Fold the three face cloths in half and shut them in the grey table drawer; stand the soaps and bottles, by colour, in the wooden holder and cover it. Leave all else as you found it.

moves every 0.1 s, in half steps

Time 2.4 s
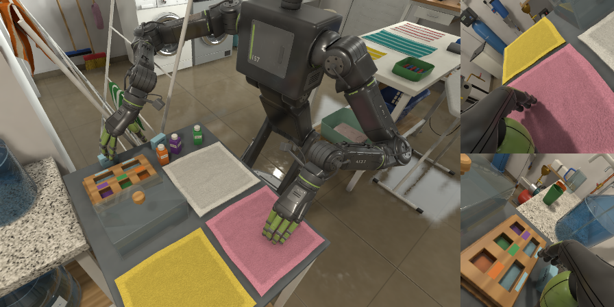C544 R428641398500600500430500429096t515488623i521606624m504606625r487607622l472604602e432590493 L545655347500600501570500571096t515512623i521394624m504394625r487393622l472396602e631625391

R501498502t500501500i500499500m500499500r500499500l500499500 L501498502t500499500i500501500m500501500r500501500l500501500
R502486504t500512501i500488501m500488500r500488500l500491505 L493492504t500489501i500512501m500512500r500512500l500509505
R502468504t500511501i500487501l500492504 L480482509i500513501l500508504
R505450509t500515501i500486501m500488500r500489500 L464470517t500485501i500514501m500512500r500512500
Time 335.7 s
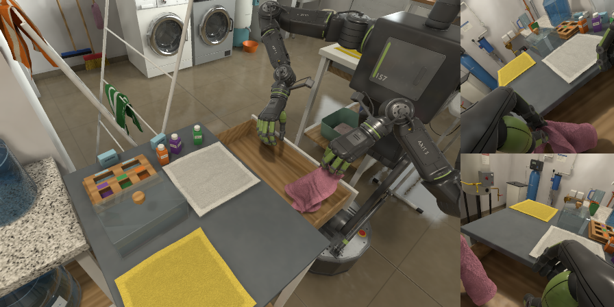C544 R550639415521588458431484430035t515523624i521572625m504574625r488573622l473575609e545574523 L581632382483598506587512548000t516464625i522448626m508450627r487453622l472451609e661627347

R501476480473502482500t501512498i500494499m500499499 L501446494499502502500
R502478483474500480500t500499500i500501500m501500500 L501448494
R501478485474500480500t501508499i500495499m500496499 L501446494501500503500
R500478487474502480500t500493502i500503501m500499501 L501446494
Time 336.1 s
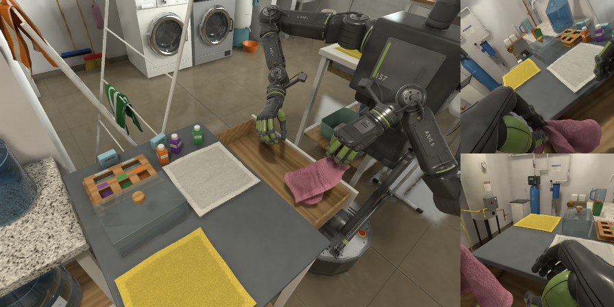C544 R550633410534573440427480434029t515527623i521570625m504572625r488573622l473575609e547578526 L581619380482598506587513547000t516464625i522448626m508450627r487453622l472451609e655622346

R502478487474502480500 L502446492500502504500
R502480487477500479500 L502446492500504504500
R504480488477500479500 L500446491500504504500e482462478
R504480488475500479500t500499500 L498446490499504506500e487448467
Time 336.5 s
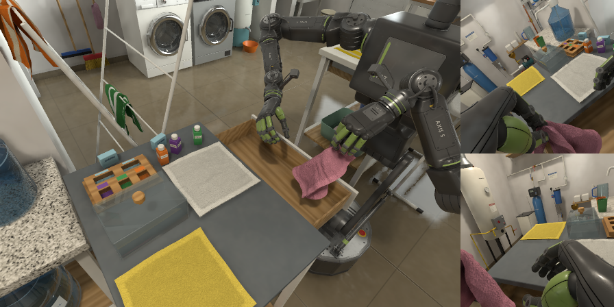C544 R550629407544554429424480438036t515521625i521572625m504572626r488573622l473575609e550586528 L580608379479598506588516545000t516464625i522448626m508450627r487453622l472451609e651616343

R503482490475500479500 L499446488499504506500e495446466
R503482490477500479500 L499444488500504504500e496444469
R503482490478502478500 L497442487502504505500e498442468
R502484492476502477500 L497446487502504505500e502444470
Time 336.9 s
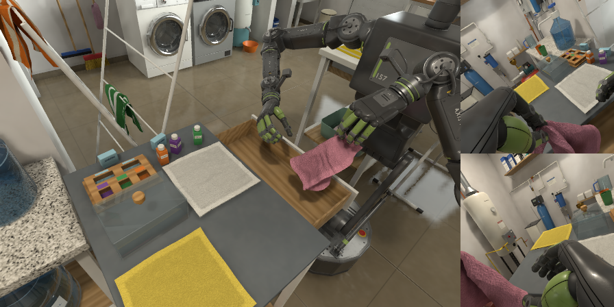C544 R550625404551533421421483441036t515521625i521572625m504572626r488573622l473575609e556600530 L579596376475597507588520543000t516463625i522448626m508450627r487453622l472451609e649604336

R502484492475500479500 L497446487499506506500e504444473
R502484492477500479500 L497444487499504506500e504446478
R503486490477502479500 L496446489502504505500e500458487
R505490489475502479500 L496446487502504505500e497468492
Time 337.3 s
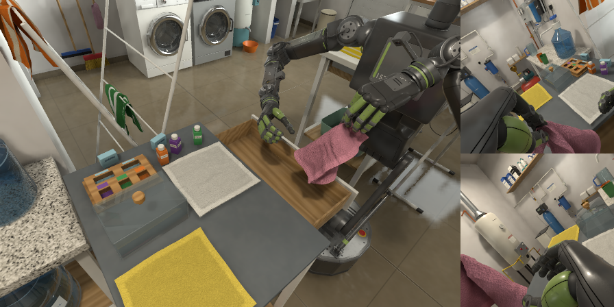C544 R550621402554510417418485445036t515521625i521572625m504572626r488573622l473575609e563613528 L577585374472596508589523540000t516463625i522448626m508450627r487453622l472451609e650593331

R505492489476502477500 L495448488501506507500
R505490489478500478500 L495448488499506506500
R506490487477502479500e543558472 L495448488499506506500
R506492487475502479500e547560468 L495448488501508507500
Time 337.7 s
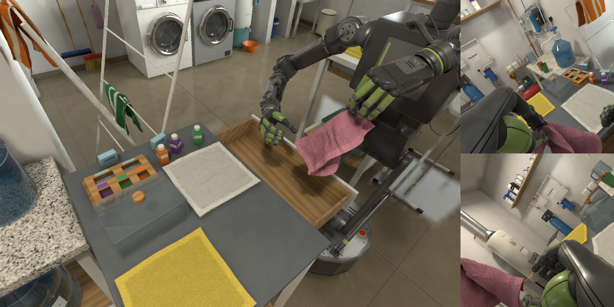C544 R551619400553486417415489448036t515521625i521572625m504572626r488573622l473575609e572626523 L575574371468594509590527535000t516463625i522448626m508450626r487453622l472451609e649587330

R507494490476502477500e546554467 L494450486501508507500
R508494488477502479500 L494450486501506507500
R508494488477502479500 L493450487501506507500
R506494487478502478500 L493450487499506506500
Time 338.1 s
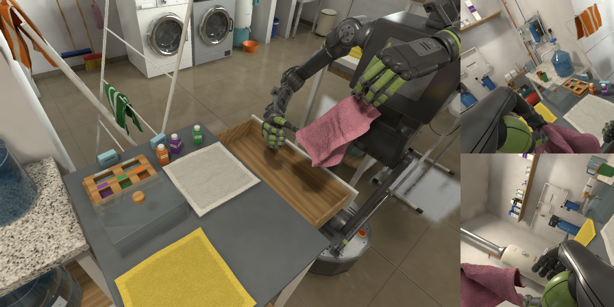C544 R552617398548463421413494450036t515521625i521572625m504572626r488573622l473575609e581637516 L573563368464593512590531531000t516463625i522448626m508450626r487453622l472451609e648582330

R508494488478502478500 L491452487500506504500
R508496488477502479500 L491454487502506505500
R507498490481502484500 L494460490502506505500
R506498492487502489500 L496472494500504504500
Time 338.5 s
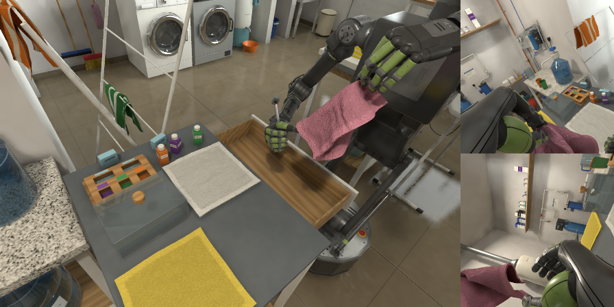C544 R553616395540445427412499452036t515521625i521572625m504572626r488573622l473575609e590643508 L571555365462591514590533527000t516463625i522448626m508450626r487453622l472451609e646577330

R504498497494500495500 L499484497
R502498501497500496500
hold
hold
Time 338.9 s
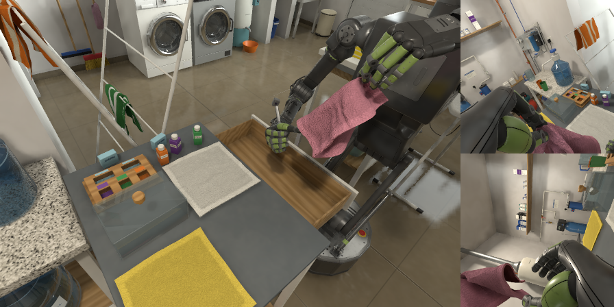C544 R553616395539442428412500452036t515521625i521572625m504572626r488573622l473575609e592645506 L570553365461591514590534527000t516463625i522448626m508450626r487453622l472451609e646576330

hold
hold
L502498501
hold
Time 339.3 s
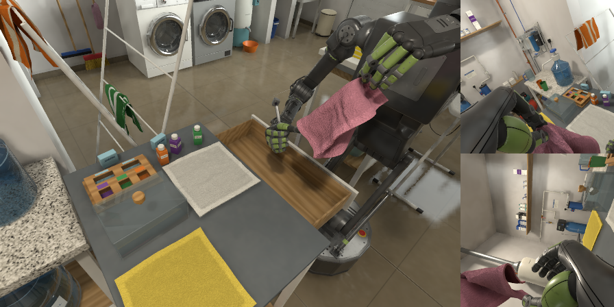C544 R553616395539442428412500452036t515521625i521572625m504572626r488573622l473575609e592645506 L570553365461591514590534527000t516463625i522448626m508450626r487453622l472451609e646577330

hold
hold
hold
hold
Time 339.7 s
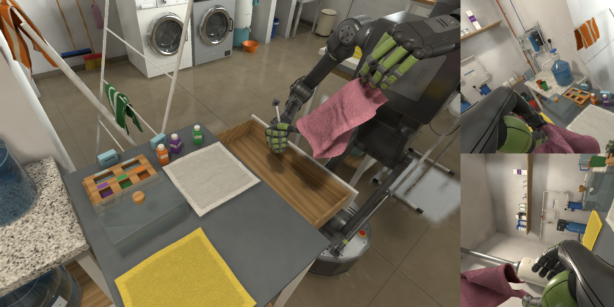C544 R553616395539443428412500452036t515521625i521572625m504572626r488573622l473575609e592645506 L570553365461591514590534527000t516463625i522448626m508450626r487453622l472451609e646577330

hold
hold
hold
hold
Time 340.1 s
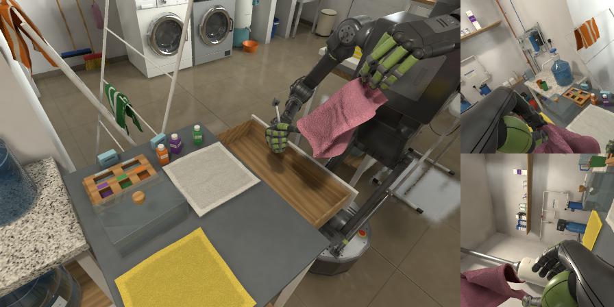C544 R553616395539443428412500452036t515521625i521572625m504572626r488573622l473575609e592645506 L570553365461591514590534527000t516463625i522447626m508450626r487453622l472451609e646577330

hold
hold
hold
hold
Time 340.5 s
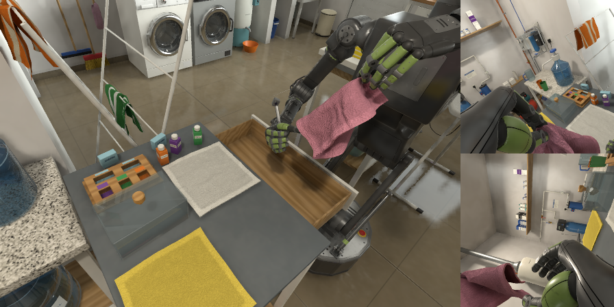C544 R553616395539443428412500452036t515521625i521572625m504572626r488573622l473575609e592645506 L570553365461591514590534527000t516463625i522447626m508450626r487453622l472451609e646577330

hold
hold
hold
hold
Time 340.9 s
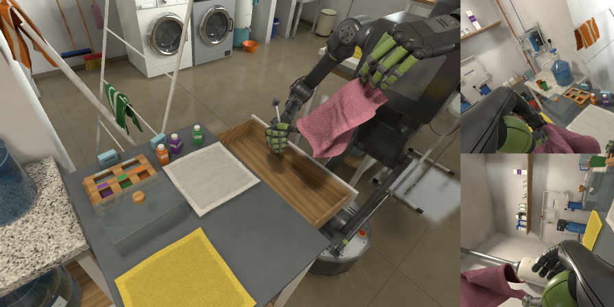C544 R553616395539443428412500452036t515521625i521572625m504572626r488573622l473575609e592645506 L570553365461591514590534527000t516463625i522447626m508450626r487453622l472451609e646577330

hold
hold
hold
hold
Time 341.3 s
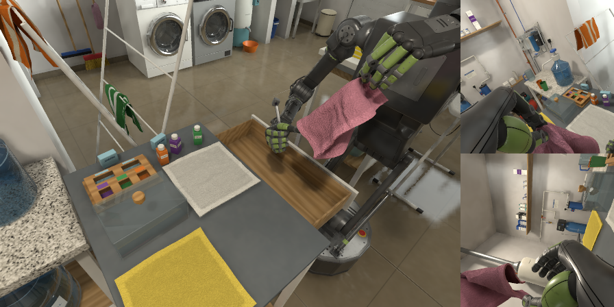C544 R553616395539443428412500452036t515521625i521572625m504572626r488573622l473575609e592645506 L570553365461591514590534527000t516463625i522447626m508450626r487453622l472451609e646577330

hold
hold
hold
hold
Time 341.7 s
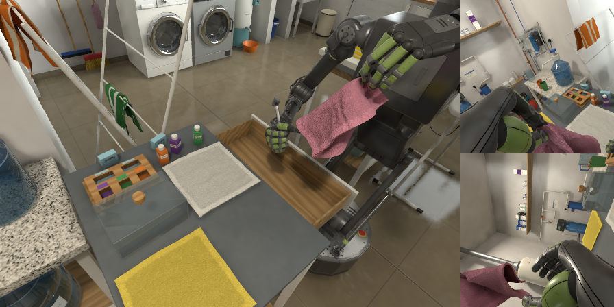C544 R553616395539443428412500452036t515521625i521572625m504572626r488573622l473575609e592645506 L570553365461591514590534527000t516463625i522447626m508450626r487453622l472451609e646577330

hold
hold
hold
hold
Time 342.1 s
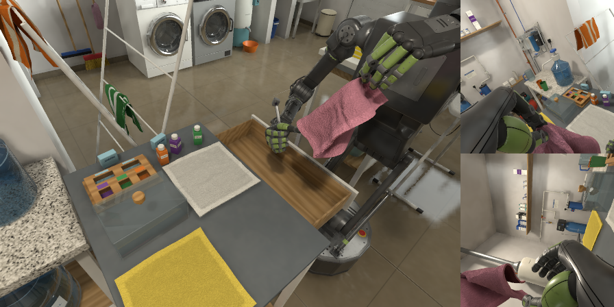C544 R553616395539443428412500452036t515521625i521572625m504572626r488573622l473575609e592645506 L570553365461591514590534527000t516463625i522447626m508450626r487453622l472451609e646577330

hold
hold
hold
hold
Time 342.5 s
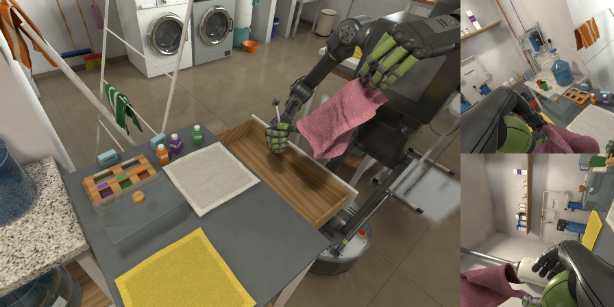C544 R553616395539443428412500452036t515521625i521572625m504572626r488573622l473575609e592645506 L570553365461591514590534527000t516463625i522447626m508450626r487453622l472451609e646577330

hold
hold
hold
hold
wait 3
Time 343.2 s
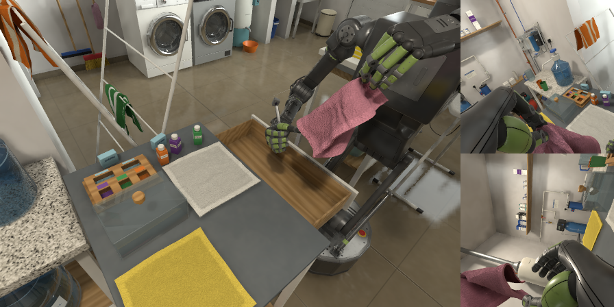C544 R553616395539443428412500452036t515521625i521572625m504572626r488573622l473575609e592645506 L570553365461591514590534527000t516463625i522447626m508450626r487453622l472451609e646577330

hold
hold
R504496493498498499500t500504500i500497500m500497500r500497500l500498500
R506496483497496496500t500506500i500495500m500494500r500495500l500495500
R510496476496494496500i500495500r500495500
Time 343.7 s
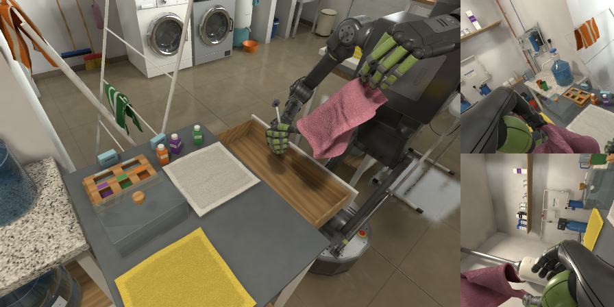C544 R553615393539441429413501451031t515524625i521570625m504570626r488571622l473573609e591645505 L570553365461591514590534527000t516463625i522447626m508450626r487453622l472451609e646577330

R513496470494492495500t500506499m500498500r500496500l500495500
R514494467493492492500t501513497i500493499m500497499
R516492468493492492500t499500500i500499500m500499500
R518492469491492491500
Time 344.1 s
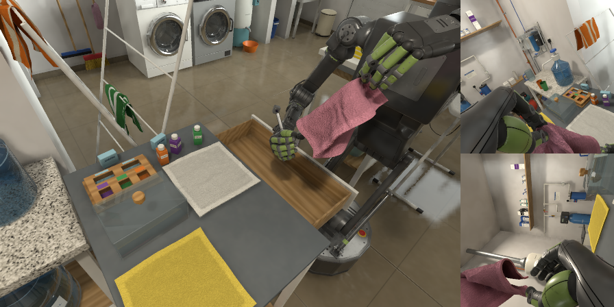C544 R556614387540436435416503446016t516534623i521564625m504566625r488567622l473569609e590646498 L570554365461591514590534527000t516463625i522447626m508450626r487453622l472451609e646577330

R519492471490494488500m500501500
R521490470490494488500t500497500
R523490471490494488500
R522488473490496488500
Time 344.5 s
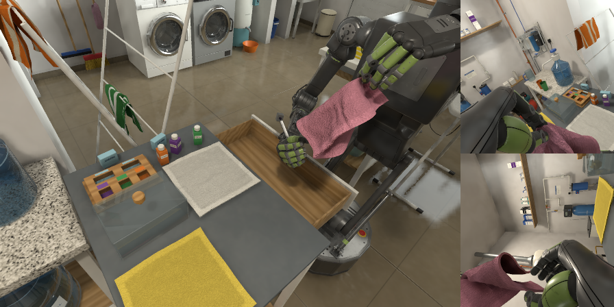C544 R560613380537427442419506441024t515527624i521566625m504566625r488567622l473569609e593648490 L570553365461591514590534527000t516463625i522447626m508450626r487453622l472451609e646576330

R519484476492498489500
R518480478495498493500
R517478479496498496500
R515480483496498496500
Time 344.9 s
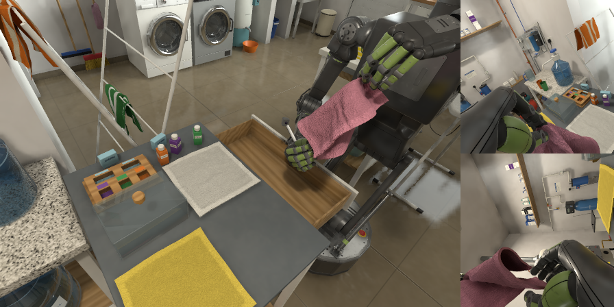C544 R564609375533423446421507440024t515527624i521566625m504567625r488567622l473569609e596649483 L570553365461591514590534527000t516463625i522447626m508450626r487453622l472451609e646576330

R510484489
hold
R502496501
hold
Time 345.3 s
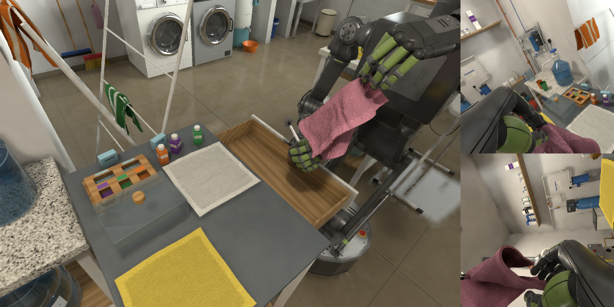C544 R565607373533422447421508439024t515527624i521566625m504567625r488567622l473569609e597649482 L570553365461591514590534527000t516463625i522447626m508450626r487453622l472451609e646576330

hold
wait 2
R500498504
hold
hold
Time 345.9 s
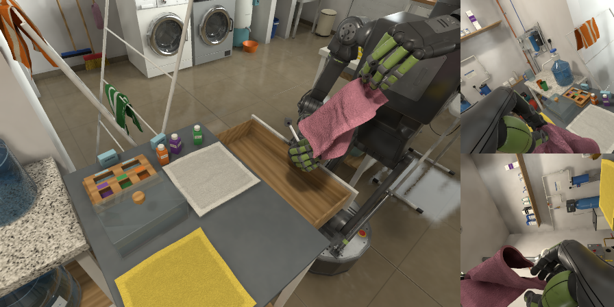C544 R565607373533422447421508439024t515527624i521566625m504567625r488567622l473569609e597649482 L570553365461591514590534527000t516463625i522447626m508450626r487453622l472451609e646577330

hold
R501498503
hold
Li496526487
hold
Rt500503500i500496500m500497500r500496500l500497500
Rt500505500i500495500m500495500r500495500l500495500
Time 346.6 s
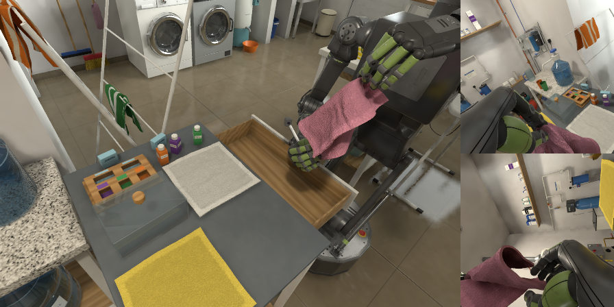C544 R565607373533422447421508439022t515528624i521564626m504565625r488565622l472567609e597649482 L570553365461591514590534527000t516463625i522447626m508450626r487453622l472451609e646577330

Ri500495500r500494500l500495500
Rt500504500i500494500m500495500r500494500l500495500
Rt500504500i500495500m500495500r500494500l500495500
Ri500494500m500495500r500494500l500495500
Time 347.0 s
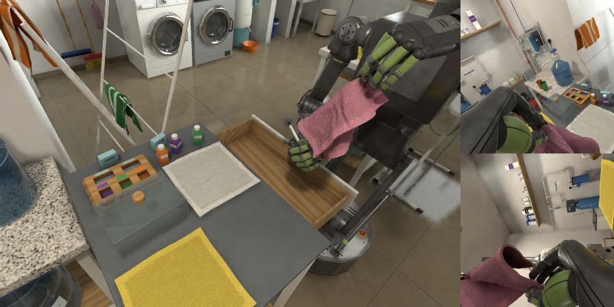C544 R565607373533422447421508439011t515533624i521559626m504560625r488558622l472562609e597649482 L570553365461591514590534527000t516463625i522447626m508450626r487453622l472451609e646577330

Rt500504500i500494500m500495500r500494500l500495500
Rt500504500i500494500m500495500r500494500l500495500
Rt500504500i500494499m500495500r500494500l500495500
Rt500504500i500493499m500495500r500494499l500495500
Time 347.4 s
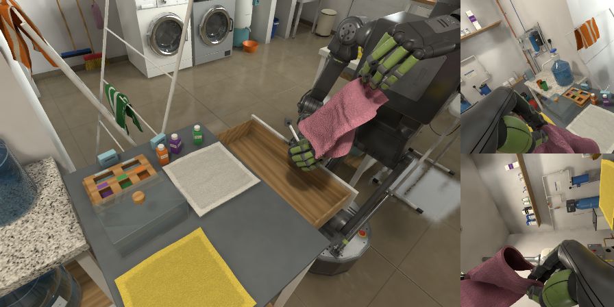C544 R565607373533422447421508439002t515536625i521553626m504553626r488550622l472555609e597649482 L570553365461591514590534527000t516463625i522447626m508450626r487453622l472451609e646577330

Rt500506500m500495500l500495500
Rt500507500m500494500l500495500
Rt500508498m500497499r500499500
Rt502524491i498486495m501493496
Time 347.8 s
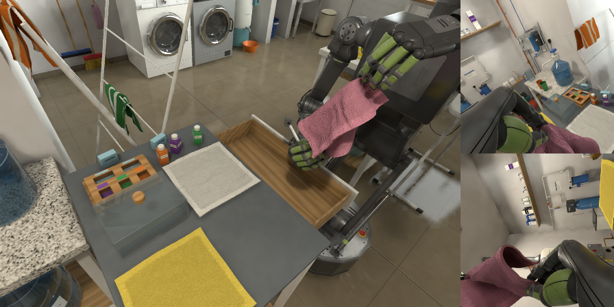C544 R565607373533422447421508439000t515537626i522552626m504551627r488547621l472549609e597649482 L570553365461591514590534527000t516463625i522447626m508450626r487453622l472451609e646577330

Rt504537482i497478490m501489493l501499500
Rt505542478i497475488m501487493
hold
Rt505540478
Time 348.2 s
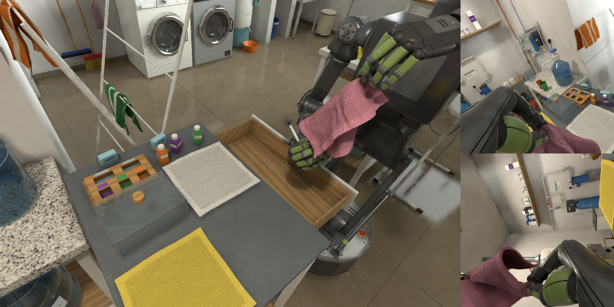C544 R565607373533422447421508439000t517538625i521551626m508550626r488547621l473549609e597649482 L570553365461591514590534527000t516463625i522447626m508450626r487453622l472451609e646577330

hold
hold
hold
hold
